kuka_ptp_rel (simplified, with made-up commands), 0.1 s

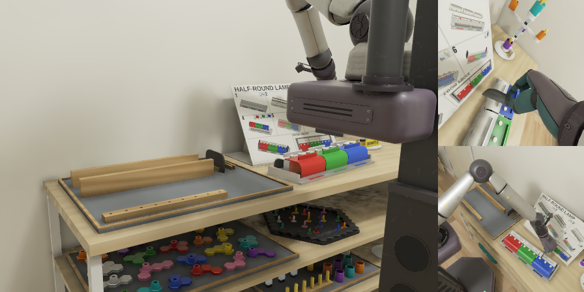R joints 9 63 -40 84 13 22 50, 511 -399 160, -1 4 -100, 8 -100 -4, 0, tips 15 38 123, 17 54 125, 7 45 62, -10 43 56, -22 42 51. Torso joints 772. Base. Camera -440 708 369, 81 -54 -22, -55 -83 1

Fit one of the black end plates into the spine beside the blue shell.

PTP_REL {A1 3.74, A2 0.57, A3 1.48, A4 -2.47, A5 -0.25, A6 0.01, A7 -2.38}
GRIP(0.2)
